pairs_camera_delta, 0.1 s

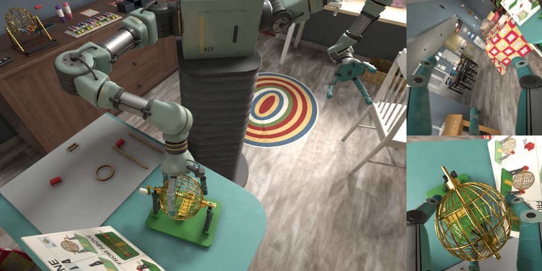R -66 176 696, 4 92 39, -97 13 -21, 124, tips 0 -72 148, 61 34 148, -60 34 148. L 527 -158 810, -12 78 -61, -91 16 39, 142, tips 0 82 147, 71 -41 147, -71 -41 147. Base. Camera 1591, 1 -67 -74

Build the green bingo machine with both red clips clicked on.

R: position x=+0 y=+4 z=+4 rotation rx=-0.1 ry=+0.0 rz=+0.0 grip=-15 thumb thumb_x=+1 thumb_y=+16 thumb_z=+2 index index_x=-20 index_y=-14 index_z=+2 middle middle_x=+20 middle_y=-12 middle_z=+2 | L: position x=+0 y=+0 z=+0 rotation rx=-0.1 ry=+0.1 rz=+0.0 | base forward=+0 left=+0 turn_left=+0.0
